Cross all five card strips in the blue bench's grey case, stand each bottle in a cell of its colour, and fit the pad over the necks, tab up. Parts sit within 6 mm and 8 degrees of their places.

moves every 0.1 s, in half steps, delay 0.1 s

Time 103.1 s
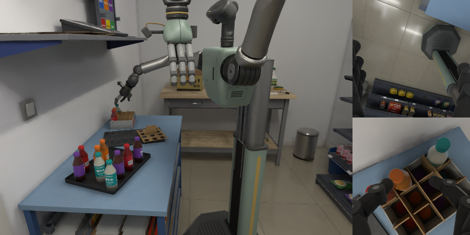C519 R396611669440576526540500592049t500465645i523602630m500532647r477598634e507529671 L507524413500600500481500598126t500576645i523426647m500426647r477426647e580458434

R552498376500474500500r500504496
R553500375500472500500r500504496
R551500379499472498500
R552500376499472498500r500502498
R552498376500474500500e488496492
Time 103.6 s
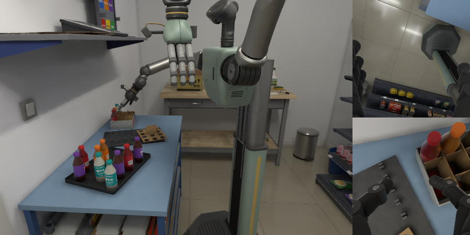C519 R410611635436576510515500599049t500465645i523602630m500532647r477599633e512530673 L507524413500600500481500598126t500576645i523426647m500426647r477426647e579458434

R552498376500472500500e483494488
R550498380500472500500e475492485
R553500378499474498500r500505495
R551500379499474498500
R551500379500472500500
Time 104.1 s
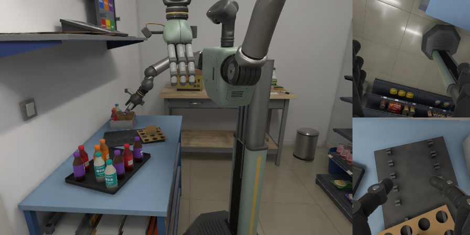C519 R424611601435576493490500599049t500465645i523602630m500532647r477598634e504529669 L507524412500600500481500598126t500576645i523426647m500426647r477426647e579458434

R552498376498472501500
R552498376497474500500e441492450
R551498379500474500500
R550498380500472500500
R551500379500472500500
